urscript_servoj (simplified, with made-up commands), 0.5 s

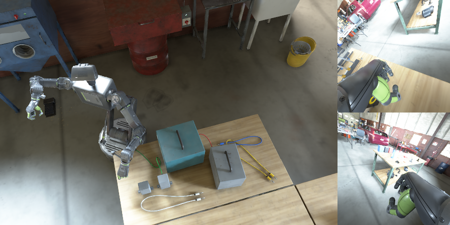R joints 51 78 -11 137 71 -89 72, 403 -300 338, 34 24 -91, 91 -34 25, 16, tips 17 25 106, 17 68 107, 6 44 74, -10 40 66, -22 39 59. L joints 40 46 -2 84 49 -94 -2, 529 445 133, -12 -6 -99, -99 3 12, 16, tips 17 -25 107, 17 -68 108, 7 -44 74, -10 -40 66, -21 -39 60. Torso joints 446. Base. Camera 942 1078 2040, -46 -22 -86, -35 94 -6
right: servoj([0.8975, 1.3688, -0.1853, 2.3876, 1.2419, -1.5592, 1.2583])
right: rq_move(213)
right: set_thumb([0.017, 0.025, 0.106])
right: set_index([0.017, 0.068, 0.107])
right: set_middle([0.006, 0.044, 0.074])
right: set_ring([-0.010, 0.040, 0.066])
right: set_little([-0.022, 0.039, 0.059])
left: servoj([0.6951, 0.7993, -0.0374, 1.4638, 0.8622, -1.6383, -0.0360])
left: rq_move(214)
left: set_thumb([0.017, -0.025, 0.107])
left: set_index([0.017, -0.068, 0.108])
left: set_middle([0.007, -0.044, 0.074])
left: set_ring([-0.010, -0.040, 0.066])
left: set_little([-0.021, -0.039, 0.060])
set_torso([0.446])
set_base([0.000, 0.000, 0.0000])

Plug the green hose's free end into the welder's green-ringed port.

right: set_thumb([0.017, 0.025, 0.107])
right: set_index([0.018, 0.069, 0.108])
right: set_middle([0.006, 0.044, 0.075])
right: set_little([-0.021, 0.039, 0.059])
left: servoj([0.6288, 0.7358, -0.0279, 1.4127, 1.0714, -1.6227, -0.3160])
left: rq_move(212)
left: set_thumb([0.017, -0.025, 0.106])
left: set_index([0.017, -0.069, 0.107])
